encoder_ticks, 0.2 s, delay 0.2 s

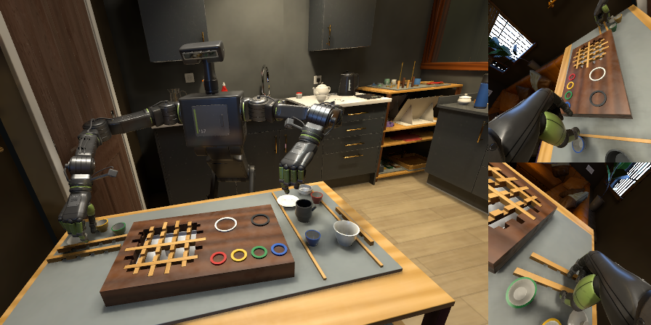R joints 84 53 -95 82 72 -46 27, 609 -300 60, -1 1 -100, 98 18 0, 16, tips 15 25 124, 15 68 125, 7 44 75, -10 40 66, -21 39 59. L joints 79 70 -67 92 100 -66 -24, 517 341 180, 5 0 -100, -72 69 -3, 14, tips 15 -27 125, 16 -67 126, 6 -44 74, -10 -41 66, -22 -39 59. Torso joints 350. Base. Camera 1158 303 536, -91 -14 -39, -12 99 -7
3007,2649,973,2980,2872,1522,2350,16,15,25,124,15,68,125,7,44,75,-10,40,66,-21,39,59,2946,2840,1283,3098,3184,1300,1772,14,15,-27,125,16,-67,126,6,-44,74,-10,-41,66,-22,-39,59,350,0,0,2048

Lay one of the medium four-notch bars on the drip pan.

3004,2650,968,2949,2980,1555,2172,16,16,25,124,15,69,125,7,44,75,-10,40,65,-21,39,59,2950,2839,1285,3098,3185,1295,1773,14,15,-27,125,15,-66,126,6,-44,74,-10,-41,66,-21,-38,58,346,0,0,2048
